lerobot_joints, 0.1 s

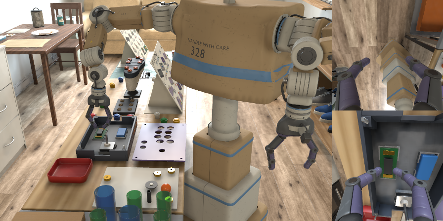R joints 83 79 -120 113 -53 -19 -8, 251 -468 56, 7 -3 -100, -61 79 -7, 22, tips 0 -20 146, 0 19 146. L joints 120 64 -122 138 -78 5 -68, 262 362 213, 0 0 -100, 67 -75 0, 78, tips 0 48 146, 0 -47 147. Torso joints 586. Base. Camera 1068 628 749, -68 -60 -43, -65 76 -2
{"right_j1.pos": 82.7, "right_j2.pos": 78.8, "right_j3.pos": -119.6, "right_j4.pos": 113.2, "right_j5.pos": -53.1, "right_j6.pos": -18.8, "right_j7.pos": -8.2, "right_grip.pos": 18, "right_thumb_x.pos": 0.0, "right_thumb_y.pos": -20.1, "right_thumb_z.pos": 145.5, "right_index_x.pos": 0.0, "right_index_y.pos": 19.0, "right_index_z.pos": 146.0, "left_j1.pos": 119.6, "left_j2.pos": 64.0, "left_j3.pos": -121.6, "left_j4.pos": 137.5, "left_j5.pos": -77.7, "left_j6.pos": 4.5, "left_j7.pos": -67.6, "left_grip.pos": 62, "left_thumb_x.pos": 0.0, "left_thumb_y.pos": 47.5, "left_thumb_z.pos": 146.3, "left_index_x.pos": 0.0, "left_index_y.pos": -46.8, "left_index_z.pos": 146.6, "t1.pos": 585.9, "forward.pos": 0.0, "left.pos": 0.0, "turn_left.pos": 0.0}

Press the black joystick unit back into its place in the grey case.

{"right_j1.pos": 82.8, "right_j2.pos": 78.8, "right_j3.pos": -119.6, "right_j4.pos": 113.5, "right_j5.pos": -53.3, "right_j6.pos": -18.8, "right_j7.pos": -8.4, "right_grip.pos": 25, "right_thumb_x.pos": 0.0, "right_thumb_y.pos": -27.0, "right_thumb_z.pos": 145.5, "right_index_x.pos": 0.0, "right_index_y.pos": 26.0, "right_index_z.pos": 146.1, "left_j1.pos": 119.6, "left_j2.pos": 64.0, "left_j3.pos": -121.6, "left_j4.pos": 137.6, "left_j5.pos": -77.7, "left_j6.pos": 4.5, "left_j7.pos": -67.6, "left_grip.pos": 62, "left_thumb_x.pos": 0.0, "left_thumb_y.pos": 47.6, "left_thumb_z.pos": 146.0, "left_index_x.pos": 0.0, "left_index_y.pos": -47.6, "left_index_z.pos": 146.6, "t1.pos": 585.9, "forward.pos": 0.0, "left.pos": 0.0, "turn_left.pos": 0.0}
